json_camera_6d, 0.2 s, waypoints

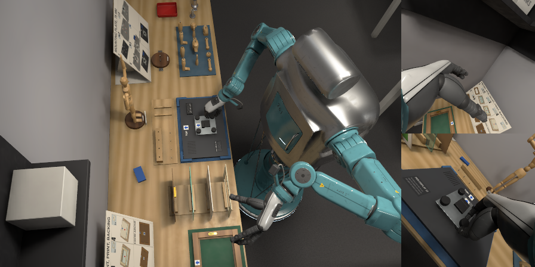R 59 -89 1760, 0 44 90, -96 26 -13, 13, tips 16 27 124, 15 67 125, 7 44 70. L 94 236 982, -88 17 44, -1 -94 34, 96, tips 15 12 123, 21 -106 124, 4 -106 125. Base. Camera 1591, 3 -44 -90
{"right": {"position": [0.059, -0.089, 1.760], "rotation": [0.294, 0.859, -0.420, -0.956, 0.263, -0.130], "gripper": 0.013, "thumb": [0.016, 0.027, 0.124], "index": [0.015, 0.067, 0.125], "middle": [0.007, 0.044, 0.070]}, "left": {"position": [0.094, 0.236, 0.982], "rotation": [-0.472, -0.298, -0.829, -0.010, -0.939, 0.343], "gripper": 0.096, "thumb": [0.015, 0.012, 0.123], "index": [0.021, -0.106, 0.124], "middle": [0.004, -0.106, 0.125]}, "base": [0.000, 0.000, 0.000]}

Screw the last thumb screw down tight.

{"right": {"position": [0.058, -0.089, 1.760], "rotation": [0.293, 0.859, -0.419, -0.956, 0.263, -0.129], "gripper": 0.015, "thumb": [0.008, 0.026, 0.124], "index": [0.022, 0.068, 0.125], "middle": [0.007, 0.044, 0.070]}, "left": {"position": [0.094, 0.236, 0.982], "rotation": [-0.474, -0.297, -0.829, -0.011, -0.940, 0.342], "gripper": 0.096, "thumb": [0.015, 0.012, 0.123], "index": [0.021, -0.106, 0.124], "middle": [0.004, -0.106, 0.125]}, "base": [0.000, 0.000, 0.000]}
